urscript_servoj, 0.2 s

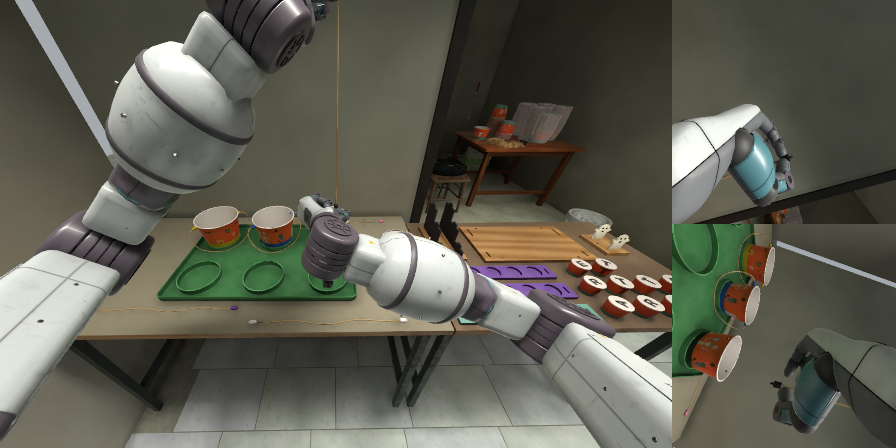R joints 84 27 -66 123 -11 -83 -8, 754 5 1101, 83 -49 -25, 53 84 12, 9, tips 24 37 133, 26 80 135, 8 54 93. L joints 102 26 -42 117 12 -74 152, 779 -6 1525, 62 -74 25, -78 -61 12, 0, tips 26 -45 133, 28 -69 135, 9 -56 79. Torso joints 443. Base. Head 0 35. Camera 222 0 1415, 82 0 -57, 0 -100 0
servoj([1.4671, 0.4763, -1.1562, 2.1539, -0.1854, -1.4480, -0.1348]) # right
rq_move(235) # right
set_thumb([0.024, 0.037, 0.133]) # right
set_index([0.026, 0.080, 0.135]) # right
set_middle([0.008, 0.054, 0.093]) # right
servoj([1.7815, 0.4522, -0.7262, 2.0380, 0.2081, -1.2885, 2.6480]) # left
rq_move(255) # left
set_thumb([0.026, -0.045, 0.133]) # left
set_index([0.028, -0.069, 0.135]) # left
set_middle([0.009, -0.056, 0.079]) # left
set_torso([0.443])
set_base([0.000, 0.000, 0.0000])
set_head([0.0017, 0.6100])

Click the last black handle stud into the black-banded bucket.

servoj([1.4792, 0.4865, -1.1603, 2.1170, -0.1754, -1.4061, -0.1209]) # right
rq_move(234) # right
servoj([1.7825, 0.4521, -0.7258, 2.0385, 0.2086, -1.2889, 2.6477]) # left
set_thumb([0.027, -0.052, 0.130]) # left
set_index([0.029, -0.062, 0.131]) # left
set_middle([0.009, -0.056, 0.078]) # left
set_base([0.000, 0.000, -0.0003])
